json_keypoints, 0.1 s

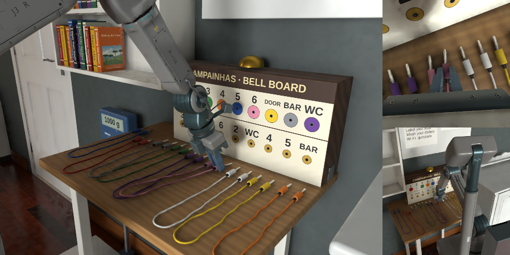R 707 33 16, 42 -4 -91, -10 -100 0, 13. Camera 160 -542 394, 58 75 -32, 79 -61 1
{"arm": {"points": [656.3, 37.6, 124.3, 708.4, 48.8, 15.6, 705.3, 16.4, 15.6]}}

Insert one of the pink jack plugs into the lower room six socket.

{"arm": {"points": [655.8, 37.7, 128.1, 707.4, 42.7, 19.4, 705.4, 22.6, 19.5]}}
